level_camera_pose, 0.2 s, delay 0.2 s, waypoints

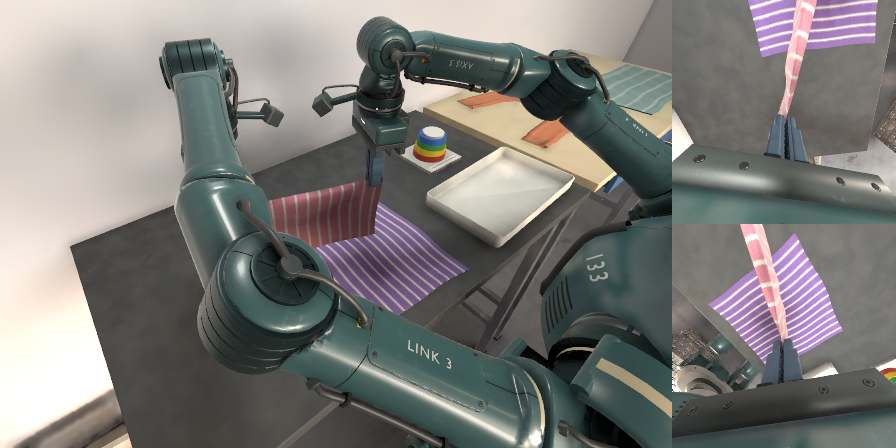R 64 349 500, 0 100 -1, -28 1 96, 3. L -162 352 423, 1 100 -1, 29 -1 -96, 3. Base. Camera 540, 0 68 74, 100 0 0
R516587375500600499472501596003 L460588356501600499529499404003 B500500500

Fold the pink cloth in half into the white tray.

R516587375501600500472500596006 L460588355501600500529499404005 B470471396
